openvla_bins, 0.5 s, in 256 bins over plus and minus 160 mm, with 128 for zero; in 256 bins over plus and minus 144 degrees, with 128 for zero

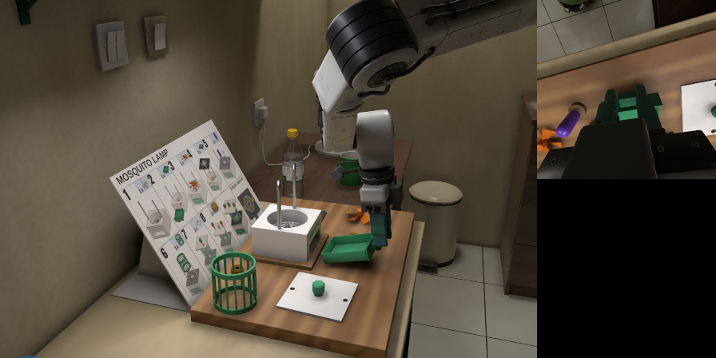R 234 118 1038, 15 94 31, -42 34 -84, 27. Base. Camera 1359, -3 -93 -37

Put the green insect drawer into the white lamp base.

125 120 124 126 132 125 46 128 128 128
